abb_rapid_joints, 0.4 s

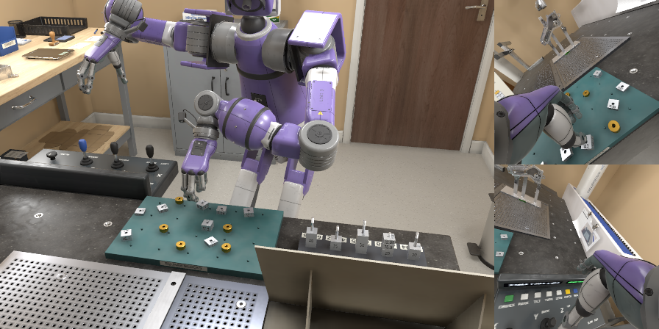R joints 129 96 -74 143 80 -93 61, 350 -332 272, 0 0 -100, 95 -30 0, 96, tips 15 -12 123, 21 106 124, 4 106 125, -13 107 122. L joints 85 26 -77 123 29 -109 93, 446 32 74, 0 0 -100, -97 -24 0, 27, tips 15 -25 125, 23 -68 125, 6 -68 125, -10 -40 66. Torso joints 440. Camera 1225 640 695, -76 -44 -48, -50 87 -1
T_ROB_R: MoveAbsJ [129.4,96.1,-73.8,142.7,80.2,-92.7,61.2], vmax, fine, tool0;
T_ROB_R: g_MoveTo 96.0;
T_ROB_R: Set_thumb [15.0,-12.0,123.1];
T_ROB_R: Set_index [21.1,105.6,124.2];
T_ROB_R: Set_middle [4.0,106.3,125.3];
T_ROB_R: Set_ring [-12.5,106.7,121.6];
T_ROB_L: MoveAbsJ [85.3,26.1,-76.9,122.8,28.9,-109.4,93.4], vmax, fine, tool0;
T_ROB_L: g_MoveTo 27.3;
T_ROB_L: Set_thumb [14.9,-25.4,124.9];
T_ROB_L: Set_index [23.5,-67.8,125.5];
T_ROB_L: Set_middle [6.2,-67.6,125.4];
T_ROB_L: Set_ring [-9.8,-40.0,65.8];
Set_torso [440.0];

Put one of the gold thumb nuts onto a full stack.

T_ROB_R: MoveAbsJ [129.4,96.1,-73.8,142.8,80.2,-92.6,61.2], vmax, fine, tool0;
T_ROB_L: MoveAbsJ [84.5,16.5,-79.9,116.0,25.9,-109.9,95.3], vmax, fine, tool0;
T_ROB_L: g_MoveTo 27.5;
T_ROB_L: Set_thumb [15.0,-25.3,124.9];
T_ROB_L: Set_index [24.0,-68.2,126.0];
T_ROB_L: Set_ring [-9.8,-40.0,65.9];
